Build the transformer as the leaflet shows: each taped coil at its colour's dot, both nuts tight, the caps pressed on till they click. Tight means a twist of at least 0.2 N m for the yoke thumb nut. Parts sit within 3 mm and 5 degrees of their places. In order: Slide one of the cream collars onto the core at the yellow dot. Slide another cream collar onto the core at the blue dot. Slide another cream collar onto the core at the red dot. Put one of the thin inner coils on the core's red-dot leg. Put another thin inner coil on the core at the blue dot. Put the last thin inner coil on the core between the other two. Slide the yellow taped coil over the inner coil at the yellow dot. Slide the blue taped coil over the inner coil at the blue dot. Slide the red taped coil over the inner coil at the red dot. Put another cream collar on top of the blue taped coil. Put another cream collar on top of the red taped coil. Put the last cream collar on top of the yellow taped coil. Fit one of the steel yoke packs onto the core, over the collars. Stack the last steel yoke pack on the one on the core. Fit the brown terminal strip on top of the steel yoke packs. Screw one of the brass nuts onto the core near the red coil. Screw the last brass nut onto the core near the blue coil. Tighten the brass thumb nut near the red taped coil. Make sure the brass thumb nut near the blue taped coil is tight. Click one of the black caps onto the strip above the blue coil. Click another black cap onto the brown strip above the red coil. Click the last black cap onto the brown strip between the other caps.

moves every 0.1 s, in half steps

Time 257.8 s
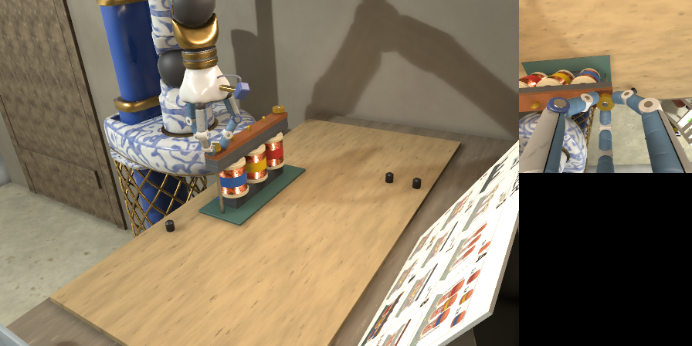C527 R468582439500600501403501475022t500481646i516509647m484509647e442488508

R500500500499612502500
R500500500499612502500
R500500500500610500500
R500500500500612500500e501500503
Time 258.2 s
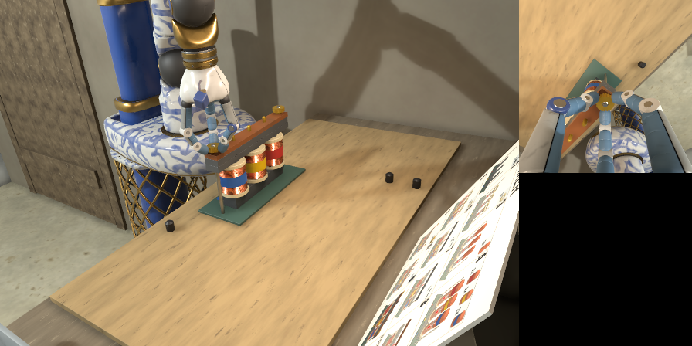C527 R468582439500600501410500544022t500481646i516510647m484509647e444488509

R500500500500604500500
R500500500500566500500
hold
R500500500499504502500
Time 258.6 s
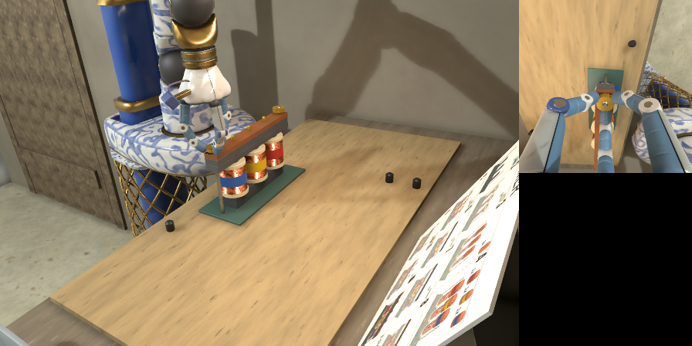C527 R468582439501600500452500587022t500481646i516510647m483509647e445488509

hold
hold
R501500498500498500500t500508496i490495495m511494495
R501500498500490500500t500503499i496498499m504498499
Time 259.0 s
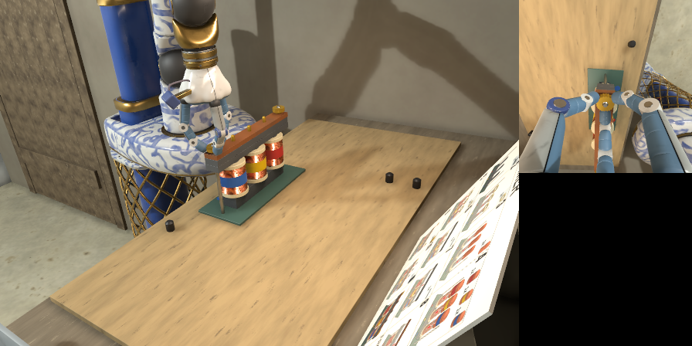C527 R468582439500600500451500587022t500481646i516510647m483509647e445488510

R500500500500452500500t500499500i501500500m499500500
R500500500500412500500t500498500i501500500m499500500
R500500500500392500500t500498500i502500500m499501500
R500500500500388500500t500498500m499502500
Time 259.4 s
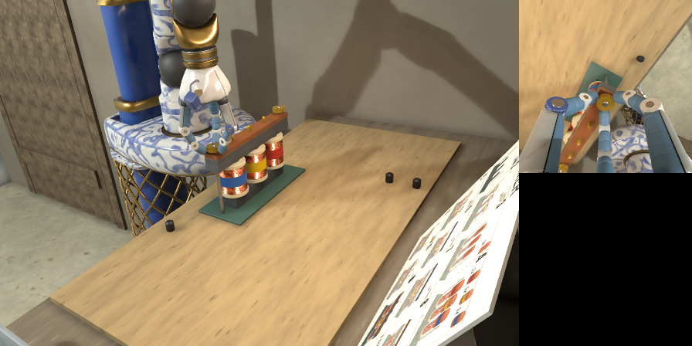C527 R468582439500600500419500559026t500479646i518511647m481509647e444488509

R500500500500386500500t500495500i505502499m495504499
R500500500500386500500m496503499
R500500500500386500500
R500500500502388501500i502501500e485502493
